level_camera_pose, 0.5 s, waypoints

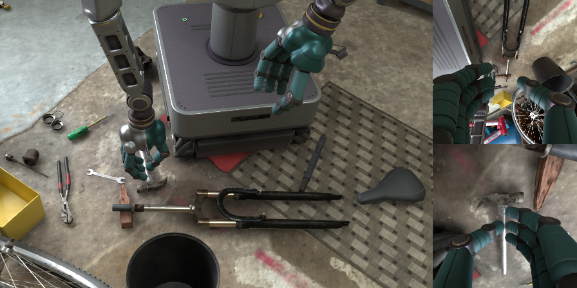R -160 1345 1021, 1 100 -1, -96 0 -28, 2, tips 0 -16 230, 37 14 234, 0 14 234, -37 13 234. L 223 888 936, -29 96 -6, 15 -2 -99, 59, tips 0 45 232, 37 -41 234, 0 -42 235, -37 -41 234. Camera 1402, 5 76 65, 100 -7 0
R460836505501600499404500472002t500500500i500500500m500500500r500500500 L556722484471596494515498401059t500500500i500500500m500500500r500500500

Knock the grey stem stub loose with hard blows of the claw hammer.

R459836508501600499404500472022t500487502i500513501m500512501r500513501 L556722484471596494515498401058t500501500
